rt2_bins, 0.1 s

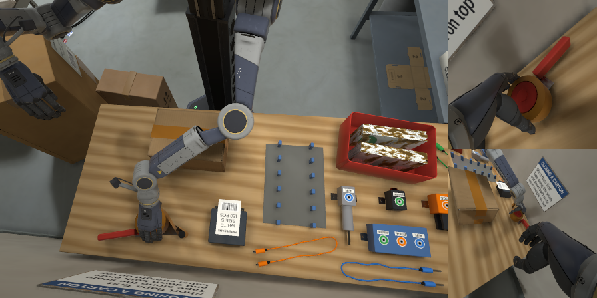R 419 -301 315, 0 0 -100, 64 76 0, 36, tips 16 23 123, 21 74 125, 4 76 125, -12 77 121, -27 80 110. L 659 4 43, 1 0 -100, -99 -12 -1, 96, tips 10 10 123, 23 -116 119, 4 -110 124, -13 -103 123, -28 -102 103. Base. Camera 622 299 926, -30 -14 -94, -27 96 -5

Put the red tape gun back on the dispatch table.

0 128 128 128 128 128 128 140 128 127 128 128 128 128 128 128 128 128 128 128 128 128 128 128 128 128 128 128 128 0 130 135 123 127 124 124 128 125 126 128 123 125 128 123 124 128 128 128
